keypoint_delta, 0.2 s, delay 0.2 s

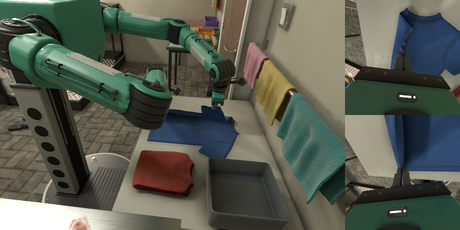R -51 525 861, 3 94 34, -10 34 -94, 4. L 200 469 789, 4 94 34, -9 34 -94, 3. Base. Camera 571, 1 55 84, 100 -3 0

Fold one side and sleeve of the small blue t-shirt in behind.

R498510481503494512504493521 L496529463502497510502490518 B500500500
